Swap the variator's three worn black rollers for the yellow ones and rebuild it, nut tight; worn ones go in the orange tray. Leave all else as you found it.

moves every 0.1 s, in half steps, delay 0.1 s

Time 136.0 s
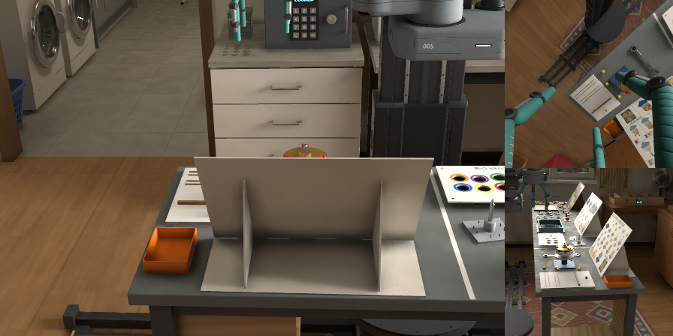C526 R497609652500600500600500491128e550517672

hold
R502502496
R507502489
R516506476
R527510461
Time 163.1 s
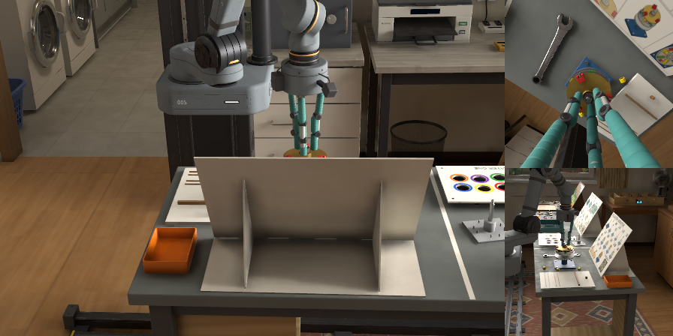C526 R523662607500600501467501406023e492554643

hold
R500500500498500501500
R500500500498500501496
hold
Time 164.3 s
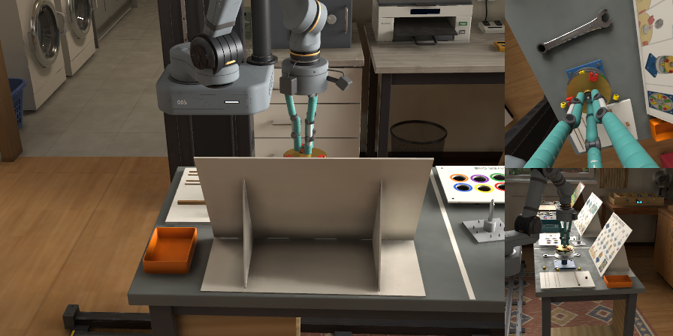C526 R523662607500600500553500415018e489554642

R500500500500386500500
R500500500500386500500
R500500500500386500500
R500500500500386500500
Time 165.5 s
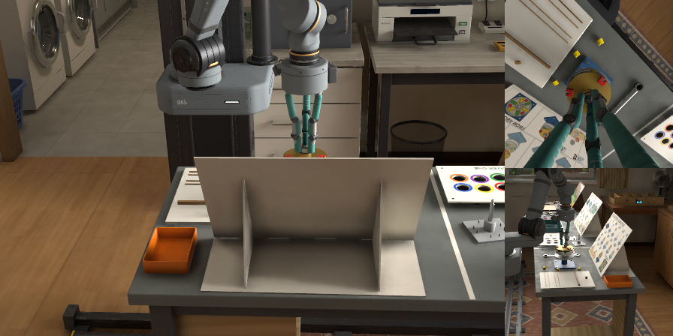C526 R523662607500600500498500600018e484556638

R500500500500386500500
R500500500500386500500
R500500500500388500500
R500500500500386500500
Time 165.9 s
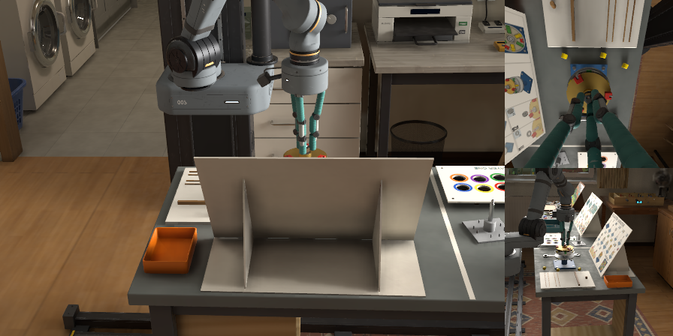C526 R523662607500600501423500563018e483557637

R500500500499390498500
R500500500499408498500
R500500500500432500510
R500500500500462500509
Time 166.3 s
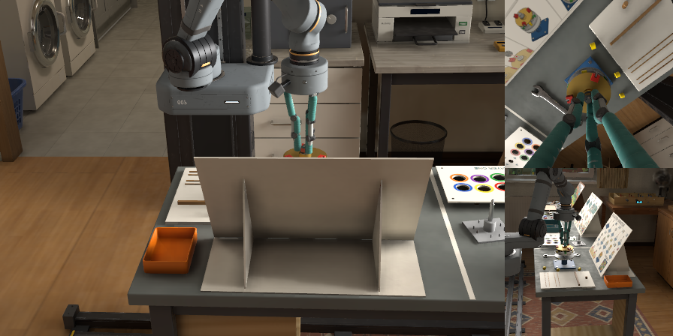C526 R523662607500600500400500500018e482557637

hold
hold
hold
hold
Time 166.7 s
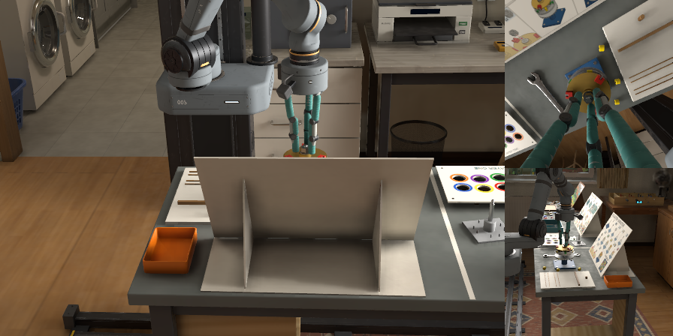C526 R523662607500600500401500483027e482557637

R500500500500526500500
R500500500500556500500
R500500500500584500500
R500500500500604500500
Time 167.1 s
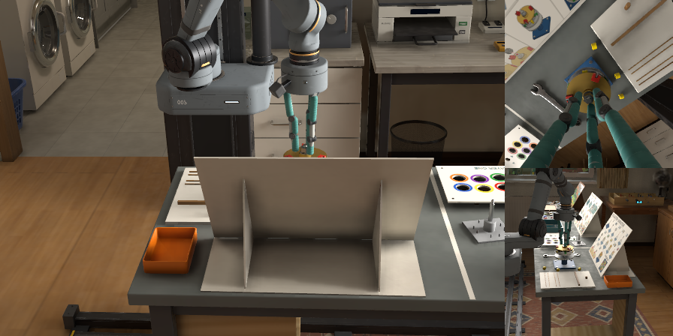C526 R523662607500600500402500521027e483557637

R500500500500612500500
R500500500500614500500
R500500500501614502500
R500500500501614502500
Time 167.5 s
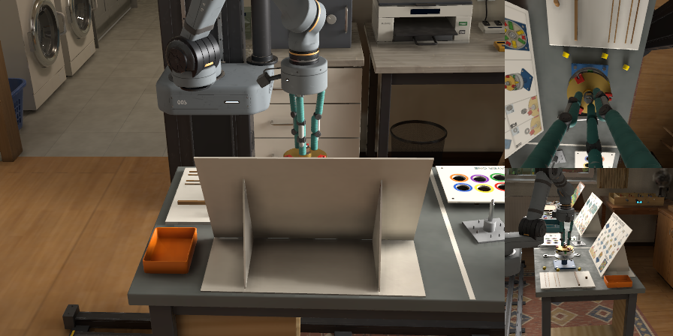C526 R523662607500600500453500588027e484556638

R500500500500612500500
R500500500500612500500
R500500500500614500500
R500500500500614500500
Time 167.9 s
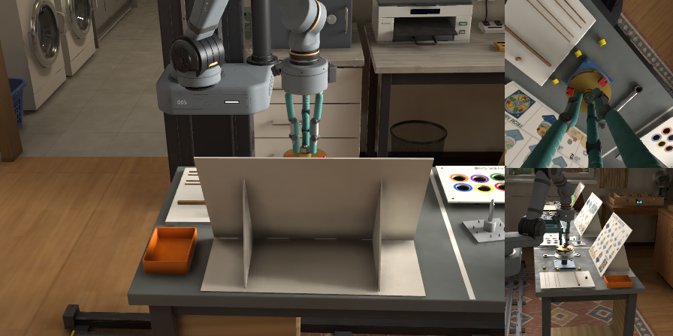C526 R523662607500600500536500593027e485556638

R500500500500614500500
R500500500500612500500
R500500500500612500500
R500500500500614500500
